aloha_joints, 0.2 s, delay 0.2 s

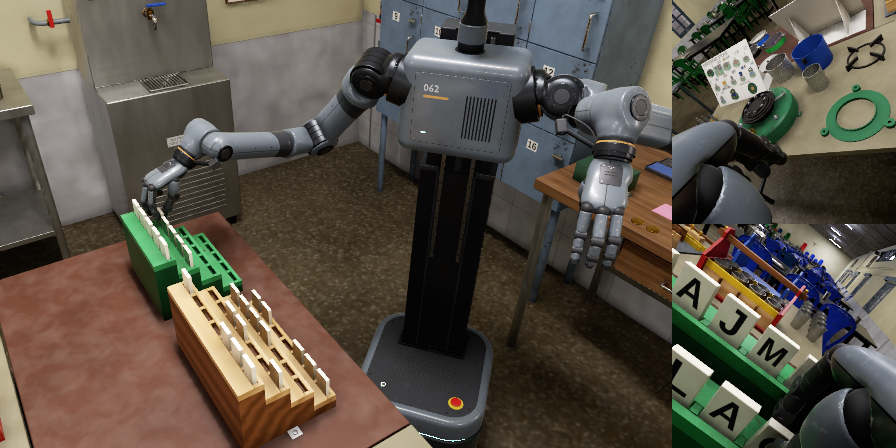R joints -18 33 36 107 30 -58 13, 399 -669 151, 21 -11 -97, 78 -58 23, 3, tips 16 36 123, 24 56 124, 6 55 124, -14 43 57. L joints 27 82 -7 133 69 -84 51, 519 277 380, 0 0 -100, -100 0 0, 96, tips 17 13 122, 29 -106 123, 6 -107 125, -18 -107 121. Torso joints 712. Camera 1431 130 954, -79 -26 -56, -32 95 1
[0.468, 1.432, -0.121, 2.314, 1.213, -1.473, 0.890, 1.00, 0.017, 0.013, 0.122, 0.029, -0.106, 0.123, 0.006, -0.107, 0.125, -0.018, -0.107, 0.121, -0.317, 0.571, 0.632, 1.861, 0.531, -1.006, 0.233, 0.03, 0.016, 0.036, 0.123, 0.024, 0.056, 0.124, 0.006, 0.055, 0.124, -0.014, 0.043, 0.057, 0.712]

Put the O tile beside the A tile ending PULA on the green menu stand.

[0.468, 1.432, -0.121, 2.314, 1.213, -1.473, 0.890, 1.00, 0.017, 0.013, 0.122, 0.029, -0.106, 0.123, 0.006, -0.107, 0.125, -0.018, -0.107, 0.121, -0.318, 0.571, 0.632, 1.861, 0.531, -1.006, 0.233, 0.11, 0.016, 0.031, 0.123, 0.025, 0.061, 0.125, 0.006, 0.061, 0.125, -0.014, 0.041, 0.057, 0.712]
